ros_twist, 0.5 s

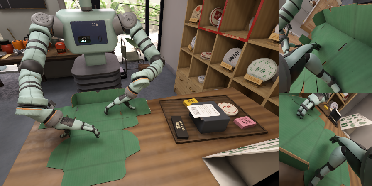R 592 -72 884, -1 5 -100, 22 97 5, 81, tips 13 -31 89, 18 110 89, 4 111 90. L 452 103 857, 2 -3 -100, -2 100 -3, 81, tips 13 32 88, 18 -110 89, 4 -111 91. Base. Camera 1007 64 1336, -81 20 -55, 24 97 0

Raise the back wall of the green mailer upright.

right_twist: {linear: {x: -0.037, y: 0.002, z: -0.017}, angular: {x: -0.01, y: 0.00, z: 0.00}}
right_gripper: {position: 0.081}
right_thumb: {thumb_x: 0.000, thumb_y: 0.000, thumb_z: 0.000}
right_index: {index_x: 0.000, index_y: 0.000, index_z: 0.000}
right_middle: {middle_x: 0.000, middle_y: 0.000, middle_z: 0.000}
left_twist: {linear: {x: 0.000, y: 0.000, z: 0.000}, angular: {x: 0.00, y: 0.00, z: 0.00}}
left_gripper: {position: 0.081}
left_thumb: {thumb_x: 0.000, thumb_y: 0.000, thumb_z: 0.000}
left_index: {index_x: 0.000, index_y: 0.000, index_z: 0.000}
left_middle: {middle_x: 0.000, middle_y: 0.000, middle_z: 0.000}
cmd_vel: {linear: {x: 0.000, y: 0.000}, angular: {z: 0.000}}
